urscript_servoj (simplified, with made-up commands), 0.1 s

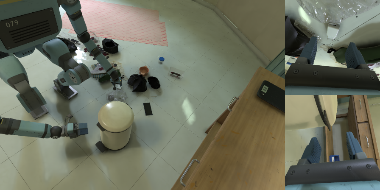R joints 31 25 -78 69 -143 -29 -87, 572 -52 370, 58 81 -4, -1 5 100, 59. L joints -15 18 0 69 -1 -57 124, 274 517 127, -3 31 -95, -87 -48 -13, 65. Torso joints 9. Camera 1061 -280 1373, -32 54 -77, 75 65 14
right: servoj([0.5402, 0.4429, -1.3631, 1.2057, -2.5031, -0.5058, -1.5155])
right: rq_move(95)
left: servoj([-0.2643, 0.3120, 0.0021, 1.2101, -0.0092, -0.9908, 2.1707])
left: rq_move(79)
set_torso([0.009])

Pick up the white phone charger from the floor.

right: servoj([0.6023, 0.4139, -1.4472, 1.1546, -2.4527, -0.5398, -1.5095])
left: servoj([-0.2354, 0.3179, -0.0019, 1.1101, 0.0074, -0.9108, 2.1503])
left: rq_move(90)
